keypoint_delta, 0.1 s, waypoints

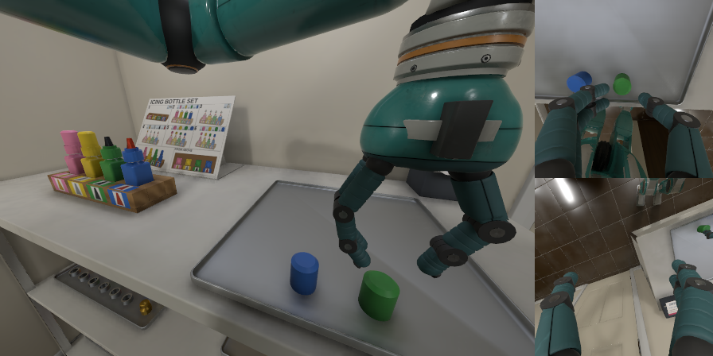R 429 -161 -66, 1 100 0, -78 0 63, 126, tips 0 -75 146, 12 74 147, -12 74 147. L 122 126 138, 1 100 0, 94 -1 -35, 40, tips 0 29 145, 12 -28 147, -12 -28 147. Base. Head 39 20. Camera 207, 0 34 94, 100 0 0

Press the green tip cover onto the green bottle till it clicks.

R500500500498501500498499500i500500500m500500500 L500512501504500498496500502t500500500i500499500m500500500 B500500500
